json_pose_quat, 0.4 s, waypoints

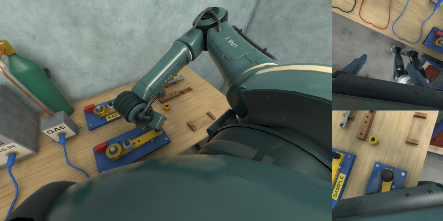R 331 -212 95, 15 -44 -89, -94 -34 1, 28. L 259 327 326, 0 0 -100, 0 -100 0, 110. Base. Head -41 50. Camera 87 -50 511, 49 -42 -77, -66 -76 0
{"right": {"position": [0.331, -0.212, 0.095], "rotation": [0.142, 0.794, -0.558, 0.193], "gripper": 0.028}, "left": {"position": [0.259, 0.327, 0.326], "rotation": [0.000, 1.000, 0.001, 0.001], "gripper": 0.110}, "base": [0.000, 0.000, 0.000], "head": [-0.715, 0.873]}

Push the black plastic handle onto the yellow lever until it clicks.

{"right": {"position": [0.331, -0.212, 0.085], "rotation": [0.142, 0.793, -0.558, 0.197], "gripper": 0.001}}
